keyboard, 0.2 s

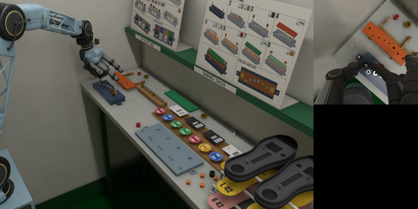R -303 701 1513, 17 94 31, 94 -7 -33, 14, tips 0 -20 176, 30 111 168, 0 17 178, -30 111 168. Base. Camera 783, 0 51 86, 100 1 0

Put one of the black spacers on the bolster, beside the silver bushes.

> f18 w1 x13
